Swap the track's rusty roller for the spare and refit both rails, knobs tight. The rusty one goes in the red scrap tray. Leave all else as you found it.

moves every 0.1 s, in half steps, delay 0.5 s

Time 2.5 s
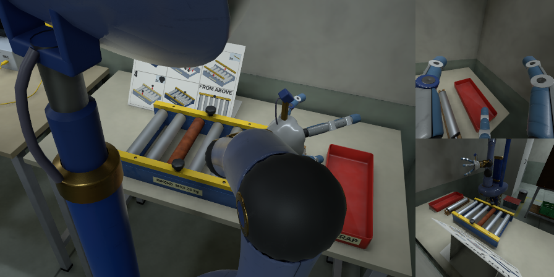C540 R562618400586510551546529416142t500418647i571541647m429541647e518565303

hold
R503502497501502503500
R515512488505508510500
R530530472513520525500
R548550453524534542500
R554568434537550559500e491500497
R554582417550566570500e487502496
R542592408563582576500e486502497
R523598408572596579500e487502500
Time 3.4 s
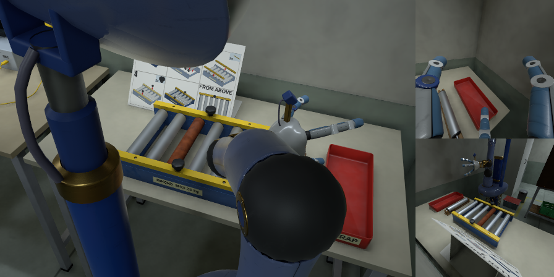C540 R567623396588518543534539414142t500418647i571541647m429541647e518565303

R503594417583610579500e487500500
R484584435591622573500e487500500
R474568459591630567500e487500502
R474550485591634561500e486502504
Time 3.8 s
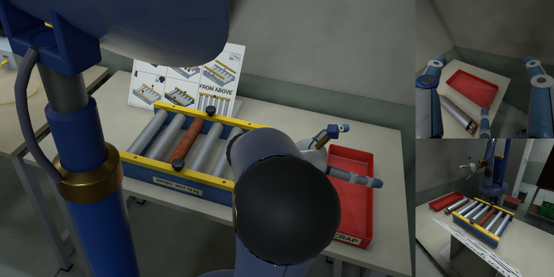C540 R576639380587547517477568431142t500418647i571541647m429541647e516565302

R481528506585630554500e486502504
R492512518577622547500e486502504
R504498525567608540500e489500502
R513488525555592531500e490500503
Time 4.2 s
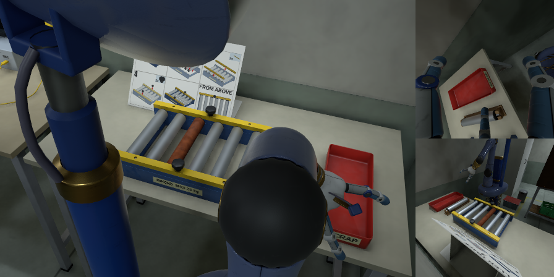C540 R572659366551586499421548539142t500418647i571541647m429541647e513565302

R514486520543572523500
R512490515528546516500
R508494507516524508500
hold
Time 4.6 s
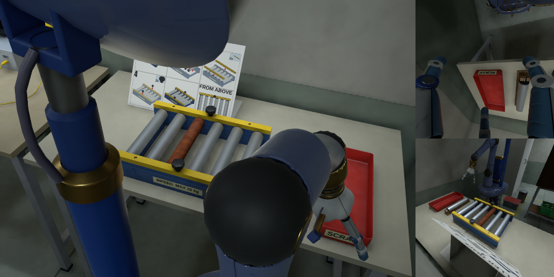C540 R570661369529595514469496595142t500418647i571541647m429541647e510566302

hold
hold
hold
B500501500
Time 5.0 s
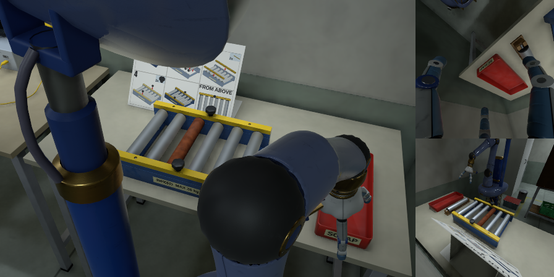C540 R573659373524594525509472596142t500418647i571541647m429541647e509566302

B501506501
B503514503
B506523505
B507530506
B508537507
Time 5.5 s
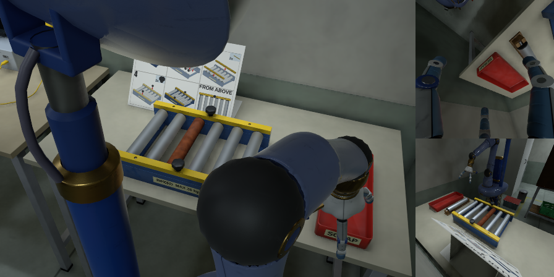C540 R573659373524593526509471595142t500418647i571541647m429541647e509566302

B510544509
B511550510
B512554511
B513557511
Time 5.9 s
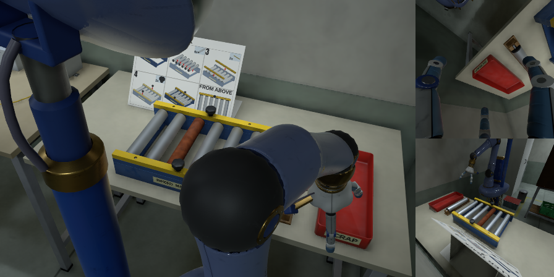C540 R564659381524594526508471595142t500418647i571541647m429541647e502566308

B514560512
R499500502 B514562512
B514563512
B513562512
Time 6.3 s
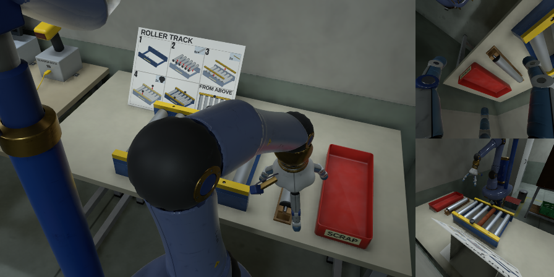C540 R547659394523593527505471596142t500418647i571541647m429541647e486566320

B513560512
B512557511
B512552510
B511548510
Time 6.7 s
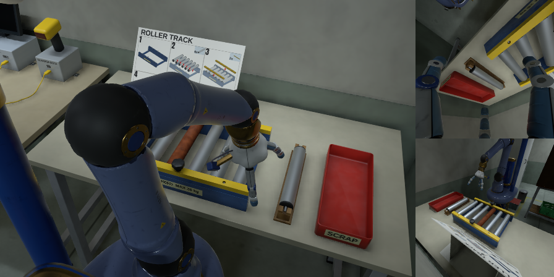C540 R521659414522593528501471596142t500418647i571541647m429541647e465566336

B510542509
B508535507
B506527505
B504519504
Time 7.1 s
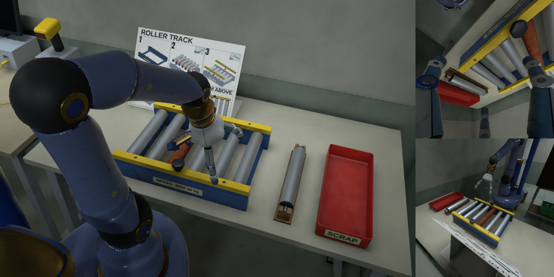C540 R501659427521593528499471596142t500418647i571541647m429541647e445566350

B503512502
hold
hold
hold
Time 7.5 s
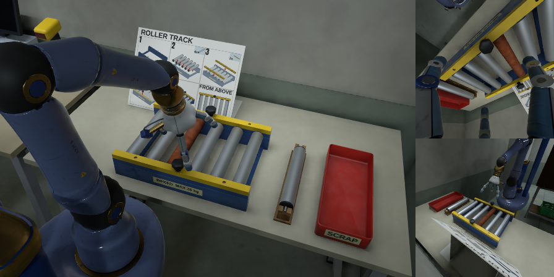C540 R487659437521593529497471596142t500418647i571541647m429541647e432566358

hold
hold
hold
R497500497499520508500t500502500i499499500m501499500
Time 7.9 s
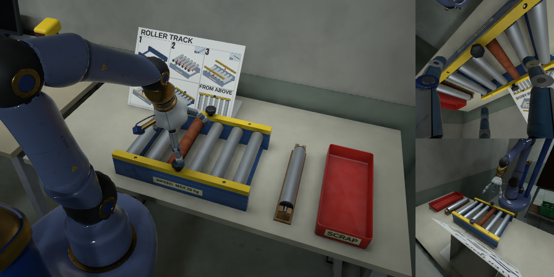C540 R484659439521593529496471596142t500418647i571541647m429541647e430566360

R494500494501542517500t500507500i494496500m506496500
R494500494499552521500t500512500i490494500m510494500
R492502491497552520500t500511500i490495500m510495500
R494508494497552520500t500509500i491495500m509495500
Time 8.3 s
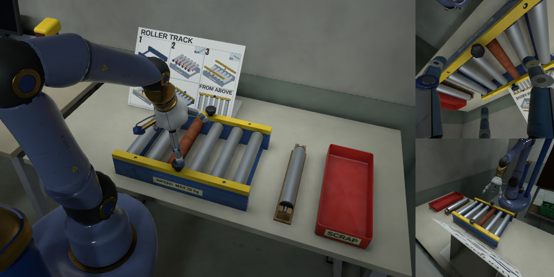C540 R484659439521593529496471596142t500418647i571541647m429541647e430566360

R495514496497552520500t500506500i491495500m509495500
R499518497496552518500t500505500i491495500m509495500
R499520497494554517500t500505500i491495500m509495500
R499518497493554515500t500506500i491495500m509495500
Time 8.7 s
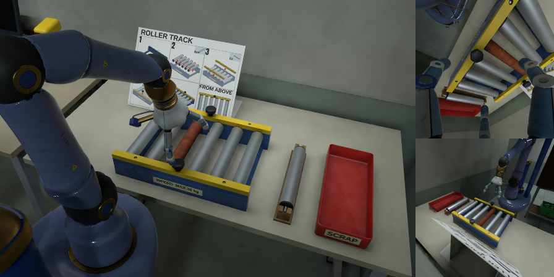C540 R482659437516596522531474591126t500429647i562535647m438535647e430565363

R498520499493554515500t500507500i491494500m509494500
R500520500494554513500t500508500i490494500m510494500
R500520500492554512500t500508500i490494500m510494500
R500520500492554510500t500508500i490494500m510494500
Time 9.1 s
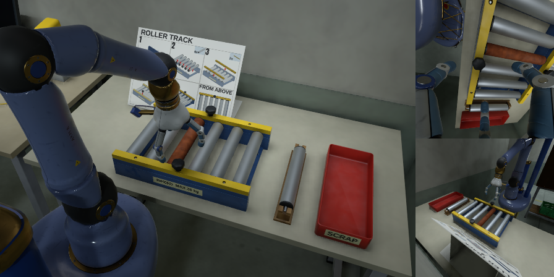C540 R482663436510598514567482572106t500436647i551530647m449530647e433564369

R501522503493552508500t500508500i489494500m511494500
R502520501494540506500t500508500i490494500m510494500
R500518500494526504500t500511500i495497500m505497500
Rt500512500i496498500m504498500
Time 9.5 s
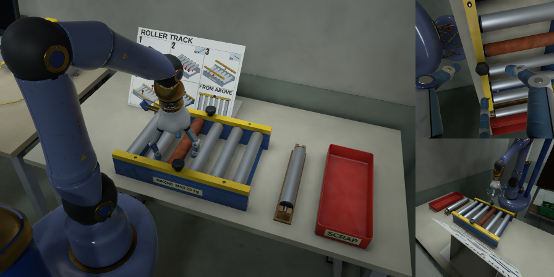C540 R481667436504600506591493542083t500445647i541523647m459523647e437564375

R500504500t500512500
R500500500500500500500t500507498i488494496m512494496
Rt500502500i499500500m501500500
Rt500502500
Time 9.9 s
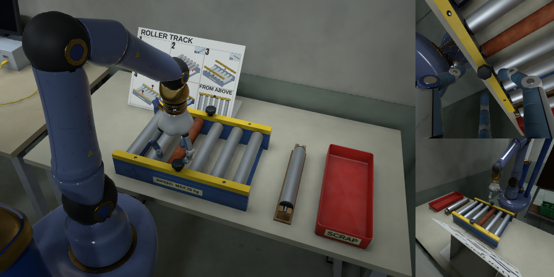C540 R481672436500600500599500513059t500455647i530517647m470517647e442564380

hold
hold
Ri501500500
R500502500
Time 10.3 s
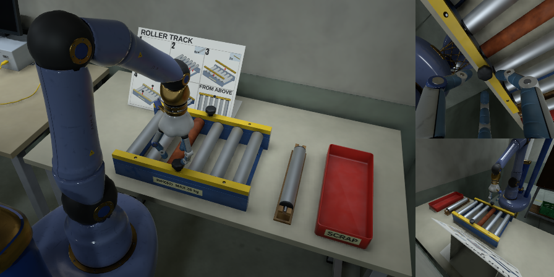C540 R481672436500600500599500512042t500466646i523514645m477513645e443564381

R500512500
R502524501
R502534501
R501538498t500503500i497498500m503498500
R499532497t500505500i495497500m505497500
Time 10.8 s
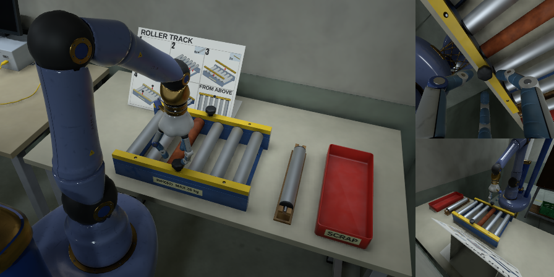C540 R481673436500600500599500512048t500468647i527516647m473516647e443564381

R500520500t500505500
R500510500t500505500i495497500m505497500
Rt500505500i495497500m505497500
Rt500505500i495497500m505497500
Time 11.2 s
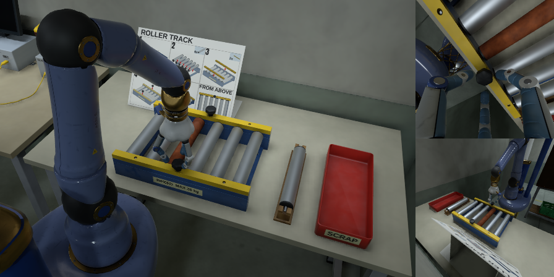C540 R481679436500600500599500512047t500468647i527516647m473516647e446565384

Rt500505500i499500500m505497500
R500500500500492500500t500507497i489494495m510494495
R500500500500458500500t500519490i474485484m525485484
R500500500500418500500t500523487i470482480m529483479
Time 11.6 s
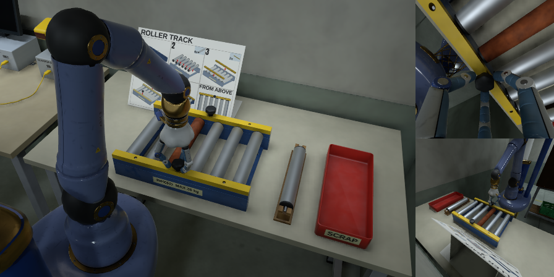C540 R481682436500600500599500512034t500475647i522512647m479513647e448565386

R500498500502396501500t500524487i470482479m530483479
R500498500502392501500t500526485i468480476m533482476
R500498500500392500500t500529483i465478472m536480472
R500498500500392500500t500530482i464477470m537479470
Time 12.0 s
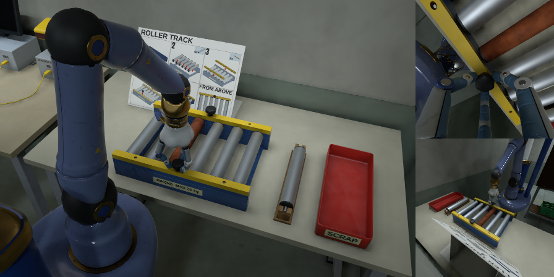C540 R481682436500600500597500523030t500477647i520512647m480511647e448565386

R500498500499394502500
R500498500499392502500
R500498500500392500500
R501498498500392500500
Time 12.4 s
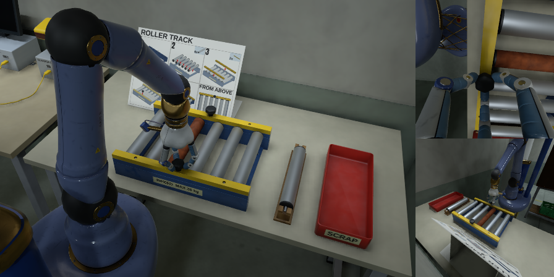C540 R481682436501600500546499589028t500478646i519512646m481511646e448565385

R501498498500392500500
R501498498499392502500
R501498498500394500500
R501498498500392500500
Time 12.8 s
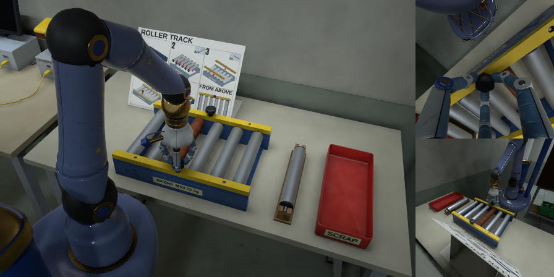C540 R481682436500600500480500598028t500478646i519512646m481511646e448565385

R501498498500392500500
R501498498500392500500
R501498498500392500500
R501498498499398502500t500523488i471481480m530483480
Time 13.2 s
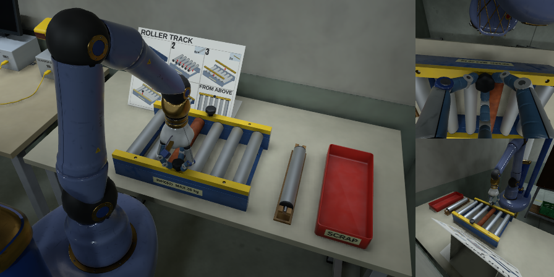C540 R481682436500600500417500556028t500478645i519512646m481511646e448565385

R501498498499418502500t500508497i489493495m511494495
R501498498500442500500t500499500i501500500m500501500
R501498498500470500500t500499500i501501500m499501500
R500498500500496500500t500499500i502501500m500501500
